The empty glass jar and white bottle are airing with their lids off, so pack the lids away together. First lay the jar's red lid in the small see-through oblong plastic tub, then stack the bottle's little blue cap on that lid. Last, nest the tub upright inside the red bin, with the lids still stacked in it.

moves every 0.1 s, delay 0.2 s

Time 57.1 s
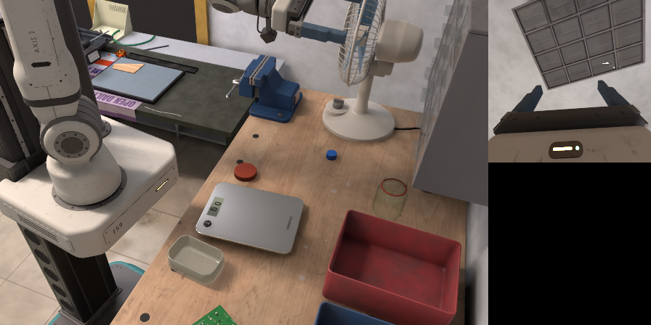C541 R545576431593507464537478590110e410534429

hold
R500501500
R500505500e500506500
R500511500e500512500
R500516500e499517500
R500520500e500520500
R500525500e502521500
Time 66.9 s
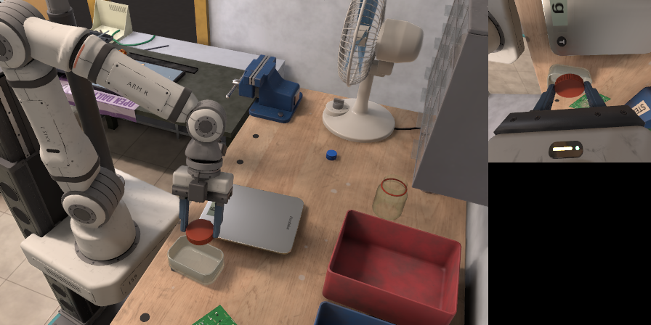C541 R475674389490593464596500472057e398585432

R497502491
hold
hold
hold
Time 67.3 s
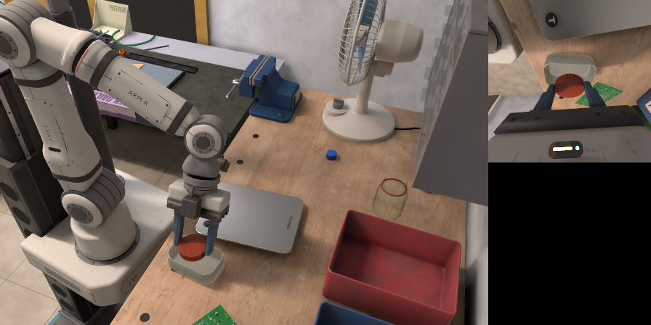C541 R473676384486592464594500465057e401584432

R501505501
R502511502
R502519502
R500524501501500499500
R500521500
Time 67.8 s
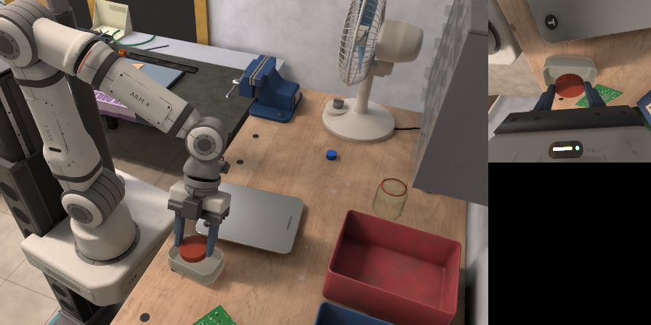C541 R474679385486592464594500465057e403584431

R500516500500500500500
R500511500
R500508500
R500504500
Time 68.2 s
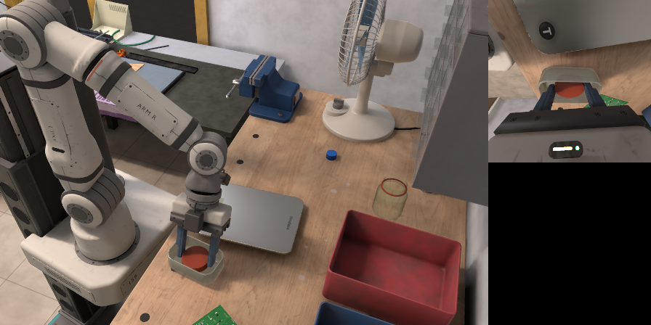C541 R474687385487592464594500465057e407584430

hold
hold
R500500500
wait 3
R500500500500500500510
R500500500500500500507
hold
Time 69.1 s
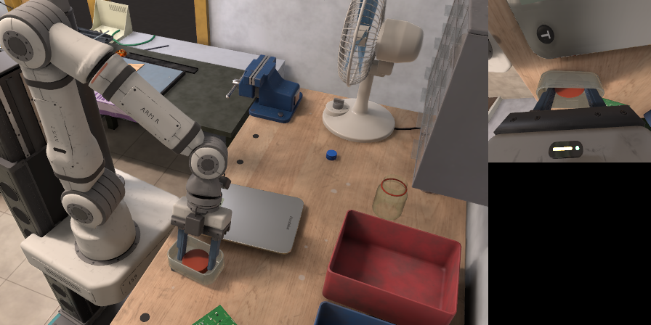C541 R474689385487592464594500465057e408584429

hold
hold
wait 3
R500492500
R500482500
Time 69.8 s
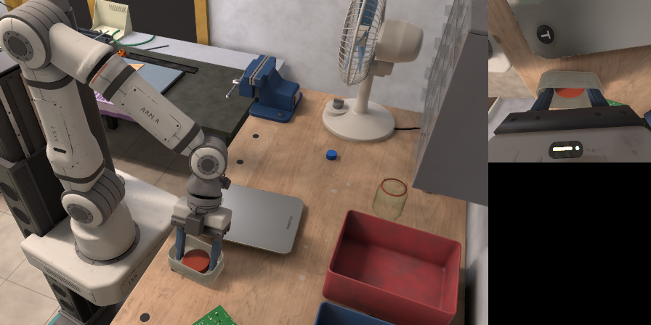C541 R474689385487592464594500465064e408584429

R501474501499501498500
R504470504499502496500
R511474511498504493500
R520481519498505491486
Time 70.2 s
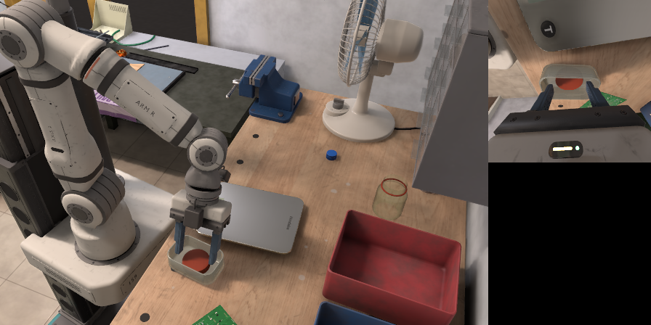C541 R474682385487592464594499465064e404584431

R529487528498506489500
R536491535499507486500
R539495539501507485500
R540497540503507485500
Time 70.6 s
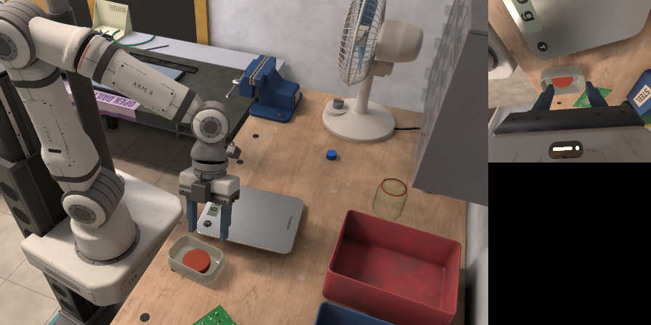C541 R482673393497592461590486458057e399584431

R540498540504508484500
R540499541506508484500
R541501541508507485500
R541502541509507487500
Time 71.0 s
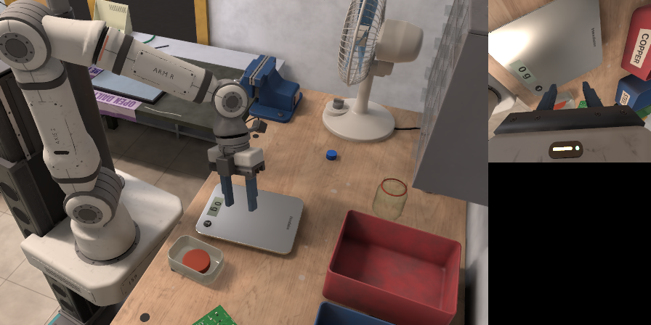C541 R499671410514592463579467448050e405584428

R540502541511508488500
R540502541513508488500
R540503541514507489500
R540504542515507491500
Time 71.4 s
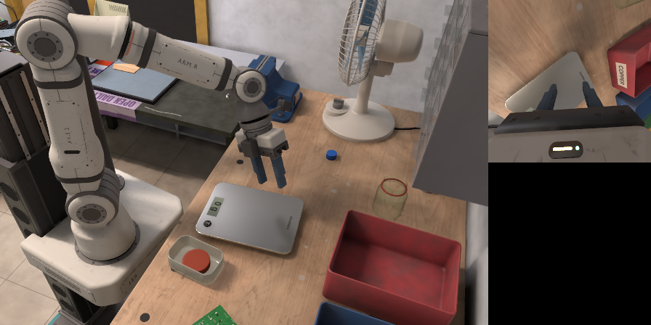C541 R519671430530592474563461433050e418584430

R539505542515507493500
R539506542516507495500
R539507542517508497500
R539507541517508498500
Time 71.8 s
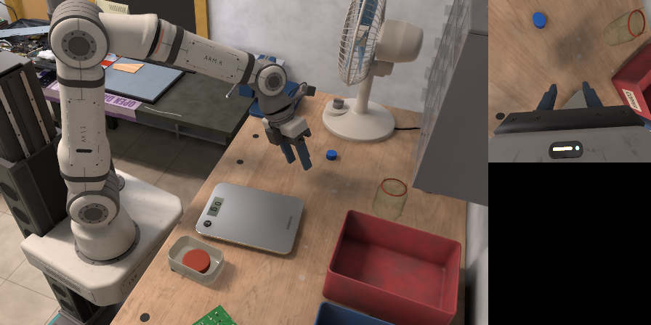C541 R536673448539592490550470419050e432586434

R536508539517507500500
R533508536515506501500
R526507527512505502500
R517505518508503501500
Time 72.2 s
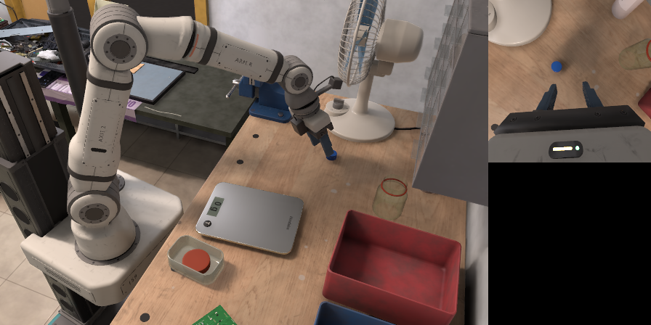C541 R552675465540591508540490409050e447591439

R508502508504501500500
R503501503
hold
hold
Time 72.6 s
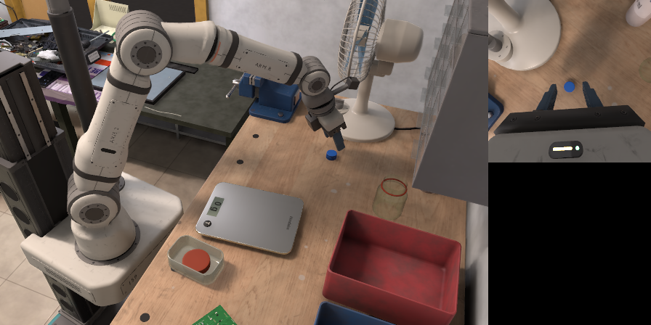C541 R558677472539591515537499407050e452593440

R499506500
R499513501501500500491
R500521501
R500525500
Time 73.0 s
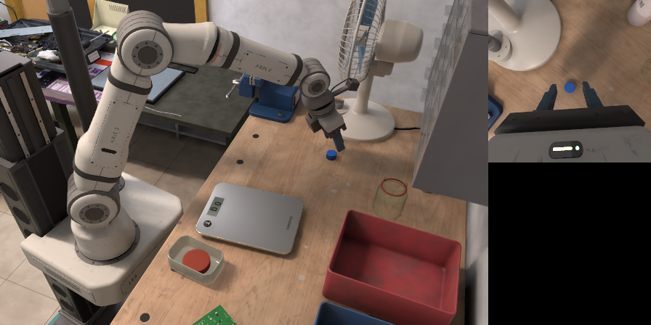C541 R558679472539591515537500407050e452593440

R500522500
R500514500
R499507500
hold
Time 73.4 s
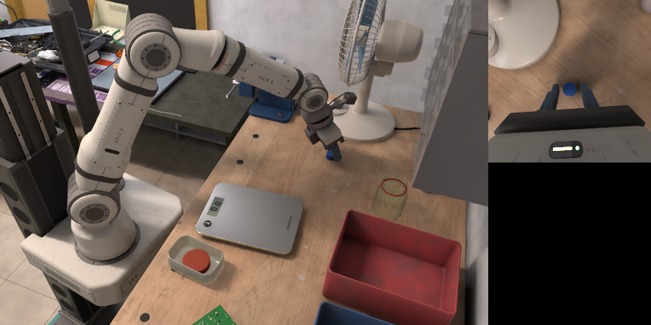C541 R559688473539591516537500407041e455595441

hold
R500500500500500500483
hold
hold
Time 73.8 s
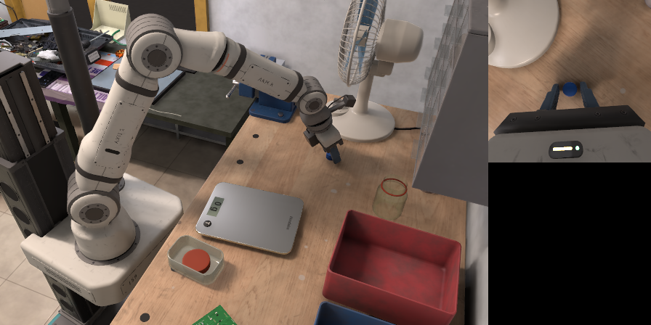C541 R558689473539591516537500407041e456595441

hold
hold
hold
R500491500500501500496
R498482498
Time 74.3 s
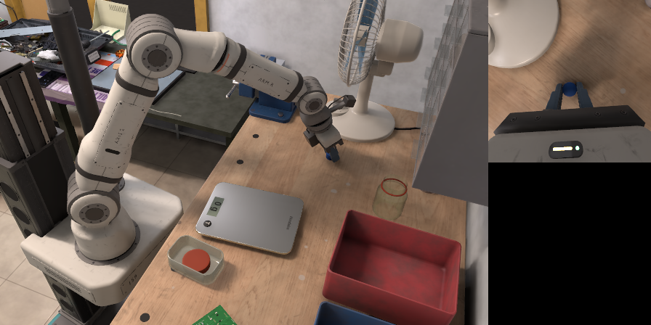C541 R558690473539591516537500407027e456595441

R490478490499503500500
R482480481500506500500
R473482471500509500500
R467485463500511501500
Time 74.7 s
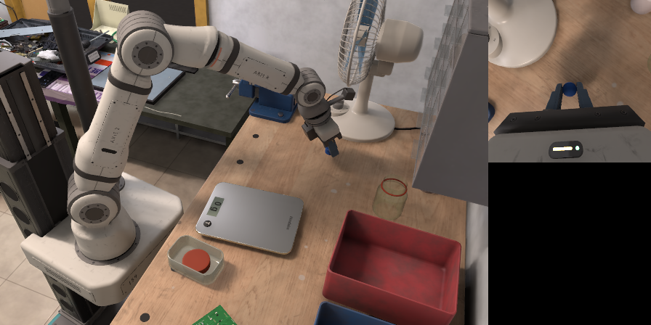C541 R556683470540591514533500406027e452593440

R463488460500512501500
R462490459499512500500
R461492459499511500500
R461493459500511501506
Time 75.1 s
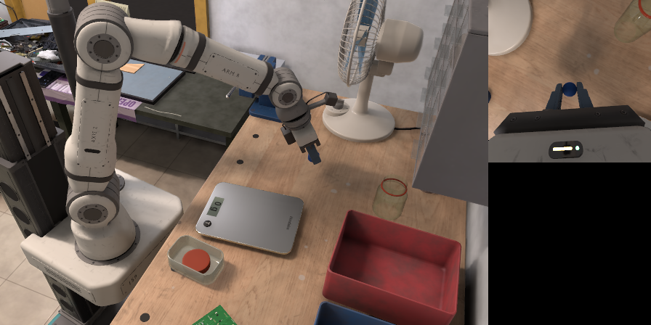C541 R541677454541591508517501402027e436587434

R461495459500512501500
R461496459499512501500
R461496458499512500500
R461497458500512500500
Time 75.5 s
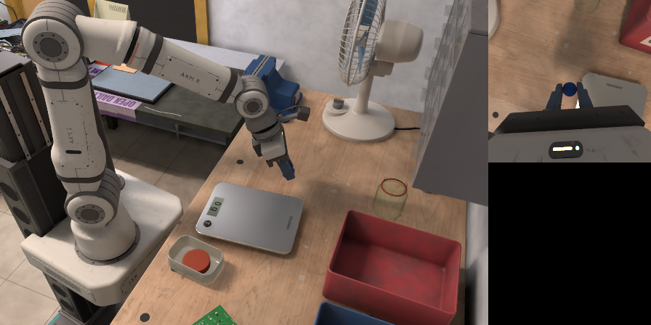C541 R521674434542591500498500400027e413584429

R461498458500512501500
R461499458499512501500
R461500458499512501500
R460500458499512501500
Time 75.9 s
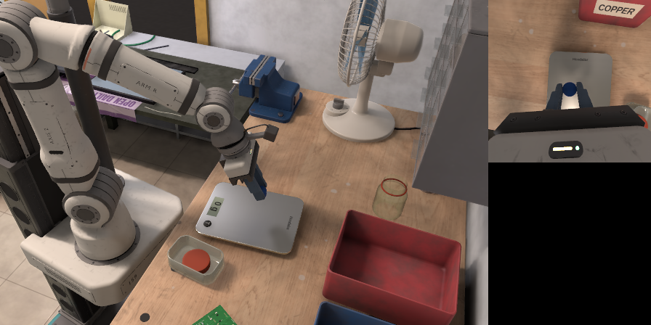C541 R506673419541591494483501402027e399584429

R460501457499512500500
R461503458500512500500
R462504459500511501500
R466504462499511501500
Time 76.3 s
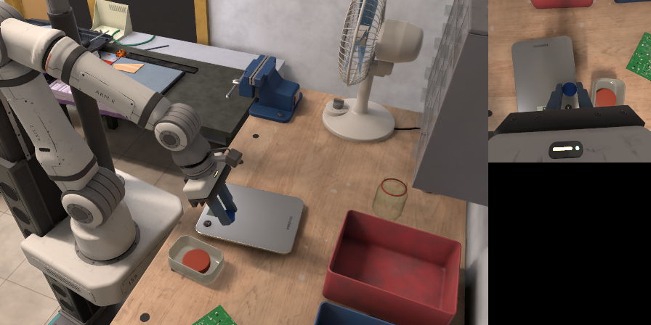C541 R489673401540591486466501406027e385587437

R473503471499509501500
R481502480500506501500
R491502489
hold
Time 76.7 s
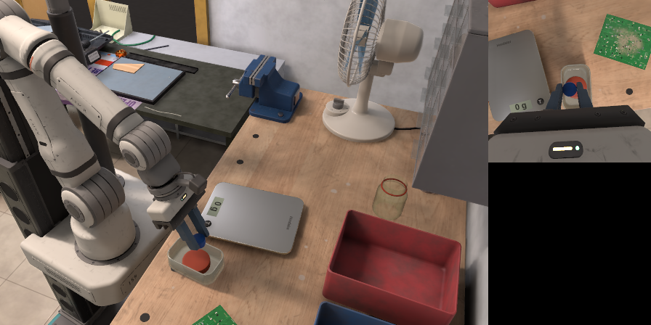C541 R476675387537591481453500412027e383590447

hold
hold
R500506500
R501513500
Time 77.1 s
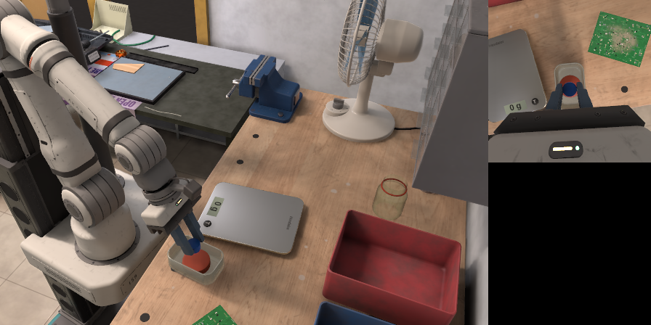C541 R474675385536591480452500413027e384590449

R501517500
R500518500
R500514500499500499500
R500510500
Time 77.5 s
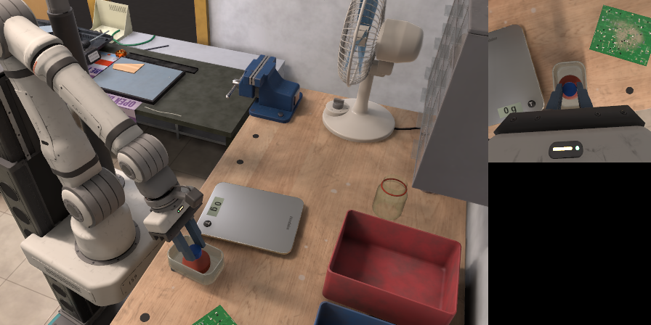C541 R474682385536591480452500413027e387588447

hold
hold
R499500500
hold
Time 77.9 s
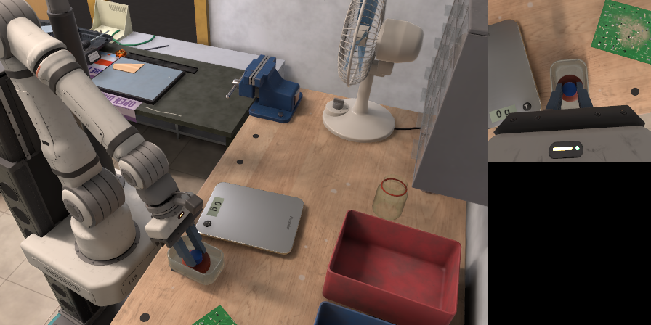C541 R475685385537591479452500413027e387588446

R500500500500500500510
R500500500500500500508
hold
hold
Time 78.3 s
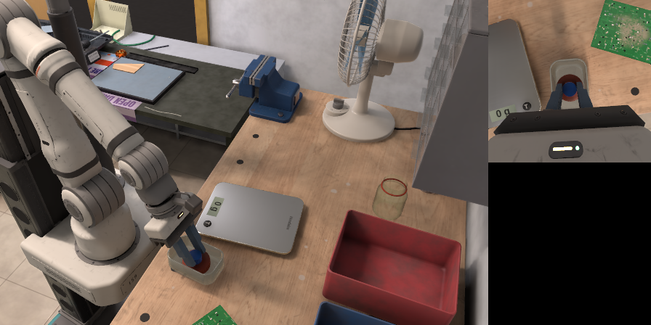C541 R474685385537591479452500413030e387588446

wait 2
R500492500
R500485500501500501500
R500482500
R501484499501500502540
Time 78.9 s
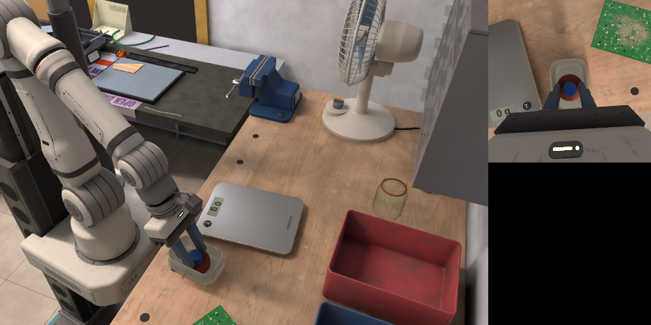C541 R474684385537591480452500413035e387588447

R500490500500500501540
R500497500500500500540
R500499500500499500540
R501500500500500500540
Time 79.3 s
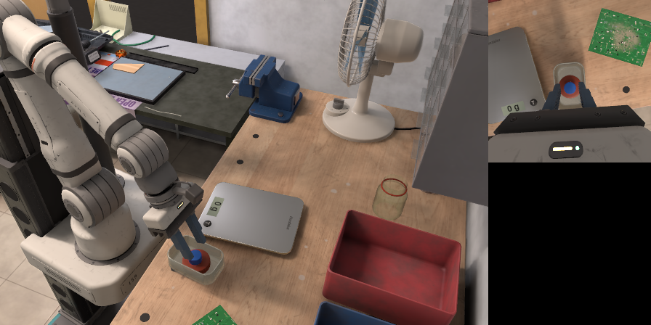C541 R474677385535592481452500413036e385589448

R500500500500500500536
hold
hold
hold
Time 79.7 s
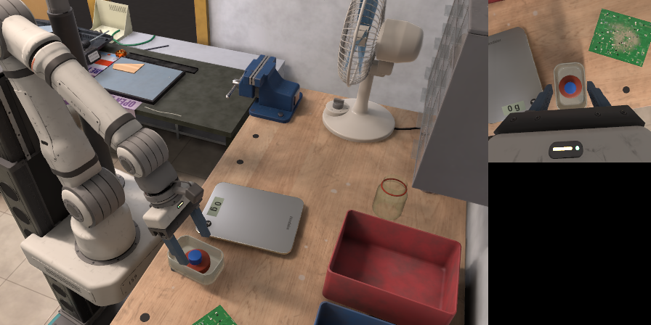C541 R474677385535592481452500412072e385589448

hold
hold
hold
R500505500
R501510500500500500496
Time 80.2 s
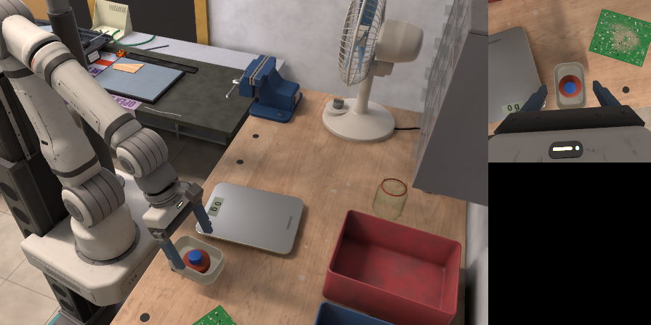C541 R474677385535592481452500412090e385589448

R501515500
R500518500
R500515500500500500496
R500511500
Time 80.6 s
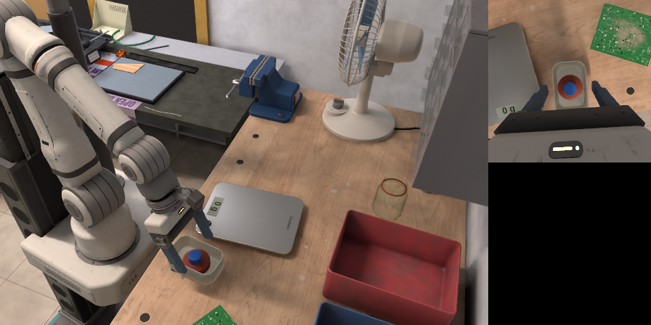C541 R474682385535592481452500412086e387588447

R500505500
hold
R499500500
R499500500500500500496
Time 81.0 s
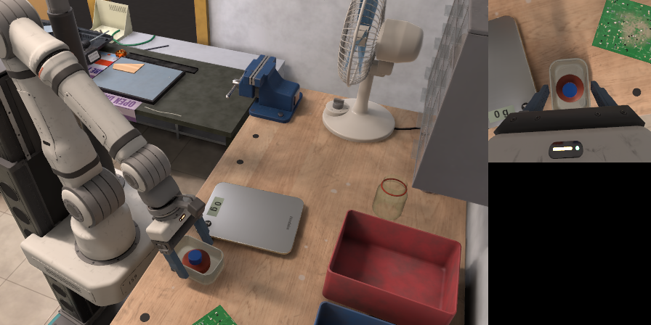C541 R475686385535592481452500412082e389587445

R500500500
R500500500500500500496
hold
R500500500500500500496
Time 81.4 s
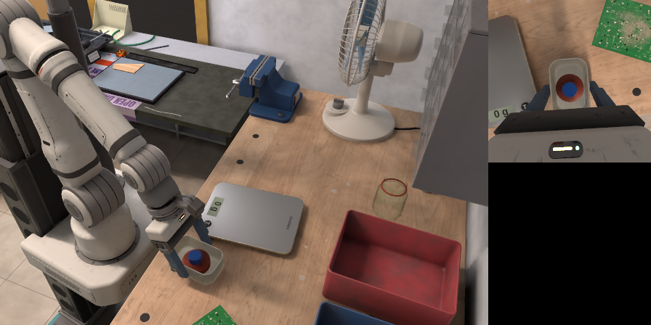C541 R474686385535592481452500412074e389587445

hold
R500500500500500500496
hold
R500500500500500500496
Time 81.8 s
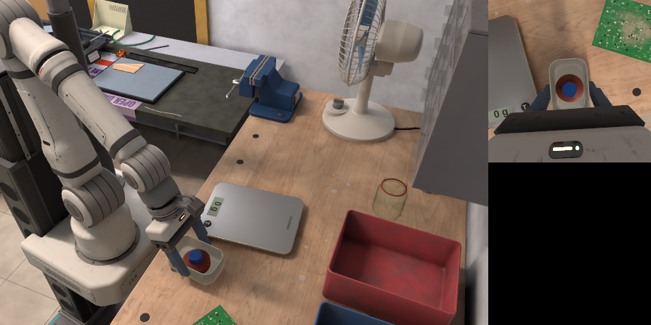C541 R474686385535592481452500412070e389587445

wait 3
R500493500
R501486500
R507479499
R515476498
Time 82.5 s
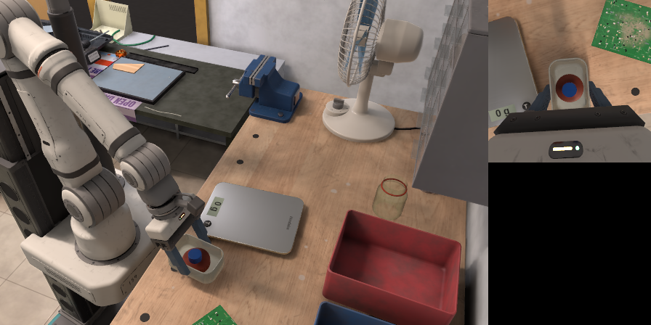C541 R474683385535592481452500412069e388588446

R526475497500499500500
R536475496
R543477496500499500500
R547479496500498500500
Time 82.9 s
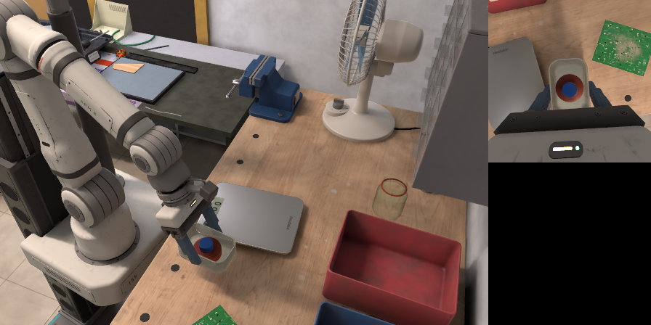C541 R483674384535592481453500412069e389587443

R548482497
R549485497
R550487497500499499500
R550488496500498499500
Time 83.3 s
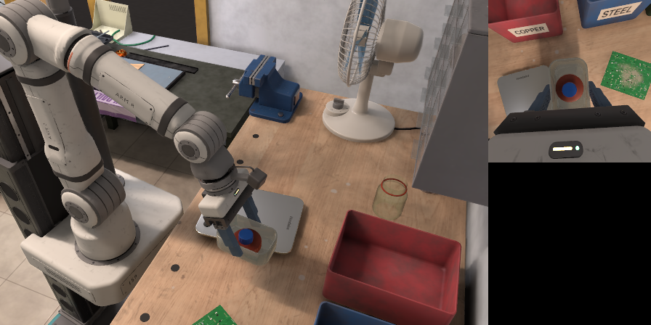C541 R503665382535592482454500411069e401584433

R550490496
R550492497500498500500
R551494497
R551496497500499499500
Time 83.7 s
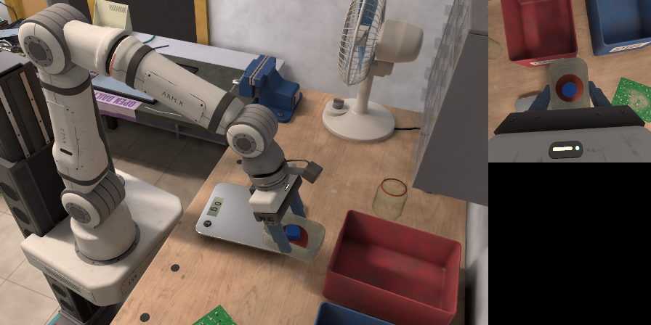C541 R525660381535592482456500410069e419584425

R551498497500499499500
R550500497500498499500
R545503497
R537505497
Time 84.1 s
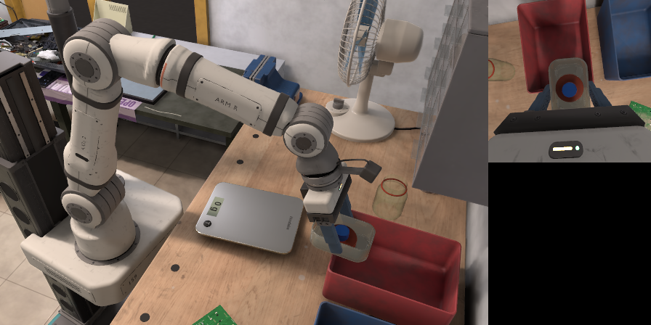C541 R550659379536592484458500409069e443590418

R526504497
R517504498
R508502499
R503500500500499500500
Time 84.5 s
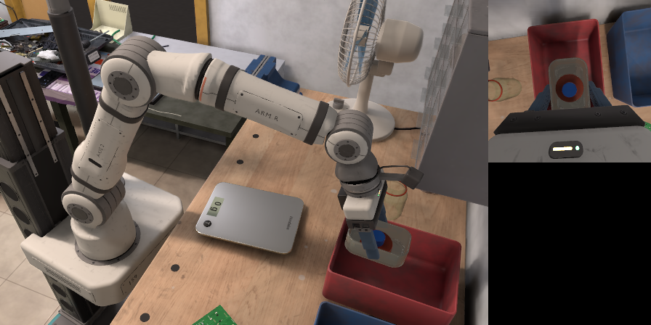C541 R562661378536592484459500409069e453594415

hold
hold
R500506500
R500514501
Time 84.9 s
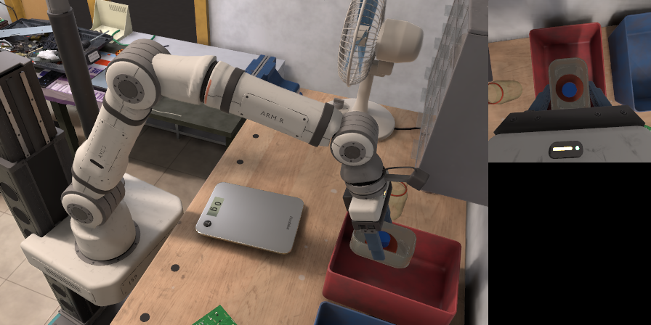C541 R563661377536592484460500409069e455595414

R500525501
R500533501
R500536500
R500534500
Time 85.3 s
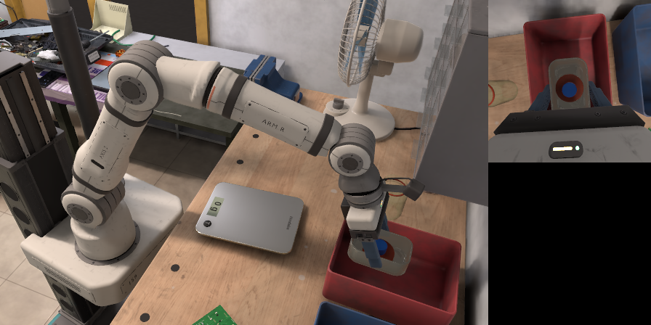C541 R564671378536592484460500409069e457596414

R499526500
R499519500
R499512500
R500508500
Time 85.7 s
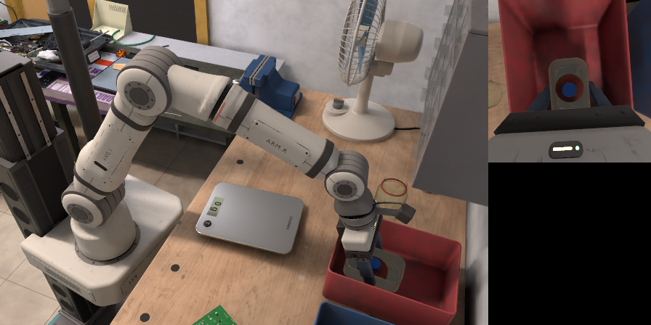C541 R564683378536592484460500409069e460598413

hold
hold
R500500500500500500500
hold
hold
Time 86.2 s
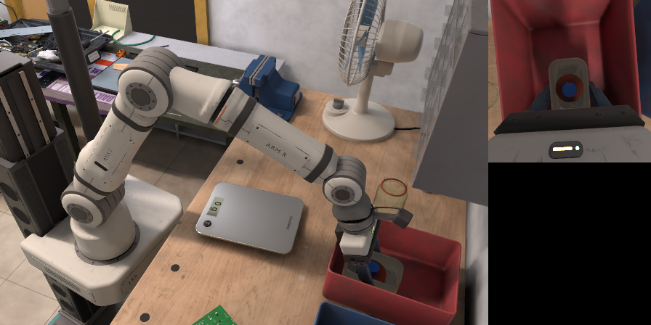C541 R564684378537592484459500409069e460598413

hold
R500500500500500500517
hold
hold
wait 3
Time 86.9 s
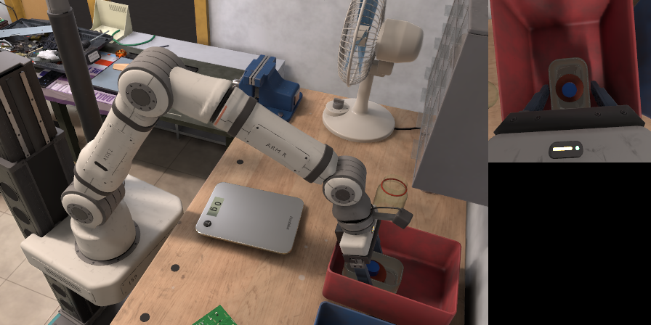C541 R564685378537592484459500409086e460598413

R499497500
R497492501
R493483503
R488471506
R482463508
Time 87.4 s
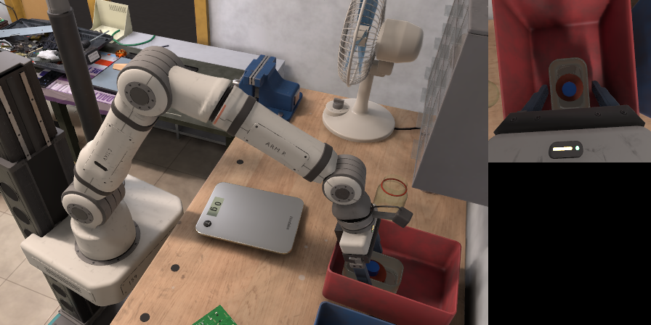C541 R563683378537592484459500409086e459597413

R478462510
R477468510
R481478508
R487488505
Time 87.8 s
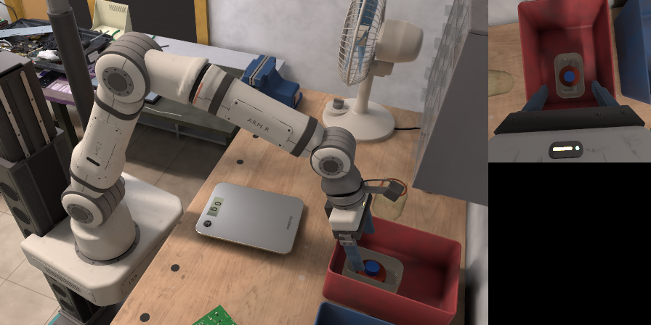C541 R556669381537592484460500409086e449592417

R494496503
hold
R500500500
hold
